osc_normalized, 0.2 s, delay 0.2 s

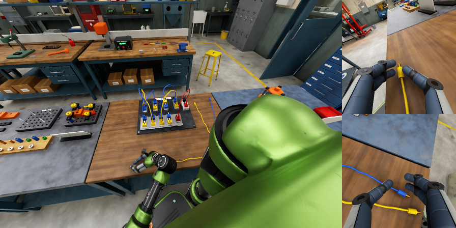R 163 -586 85, -27 -48 -83, -96 13 23, 24, tips 0 -21 146, 12 20 147, -12 20 147. L 399 -16 34, 44 78 -44, 70 -61 -38, 13, tips 0 15 144, 12 -15 146, -12 -14 146. Base. Head -38 48. Camera 94 -50 732, 52 -41 -75, -61 -79 0

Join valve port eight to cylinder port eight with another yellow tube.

[0.000, 0.000, 0.000, 0.000, 0.000, 0.000, 0.62, 0.000, 0.000, 0.000, 0.000, 0.000, 0.000, 0.000, 0.000, 0.000, 0.000, -0.002, -0.038, 0.003, 0.002, 0.002, 0.74, 0.000, 0.000, 0.000, 0.000, 0.000, 0.000, 0.000, 0.000, 0.000, 0.000, 0.000, 0.000, 0.000, 0.000]
